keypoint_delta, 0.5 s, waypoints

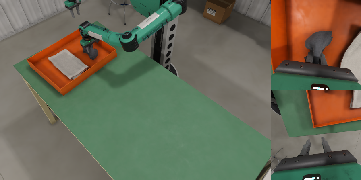R -453 970 1465, -1 100 -1, -66 -1 -75, 40. L -335 1119 1222, 0 100 0, -67 0 -75, 17. Base. Camera 1145, 0 79 61, 100 0 0

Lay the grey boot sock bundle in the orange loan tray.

R500500500 L500499500458501452543501547 B500500500
